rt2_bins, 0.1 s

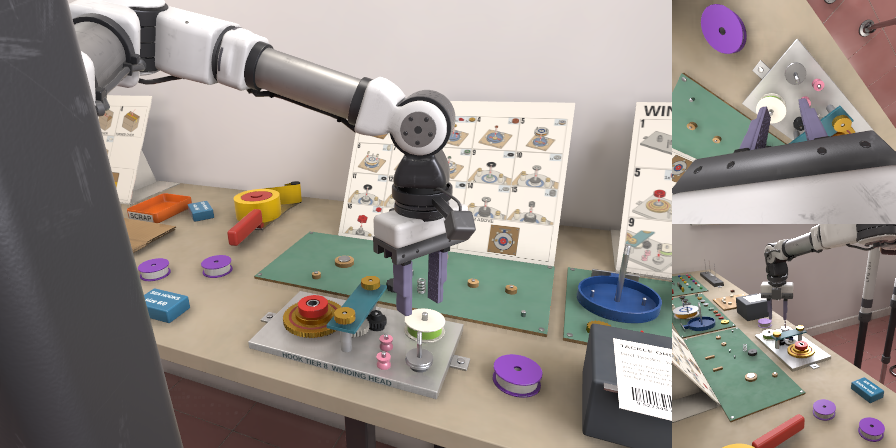R 584 -228 83, 0 0 -100, -71 71 0, 41. Base. Camera 44 -266 411, 89 24 -38, 24 -97 -5

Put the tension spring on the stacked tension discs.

0 145 129 126 128 128 132 185 128 128 128
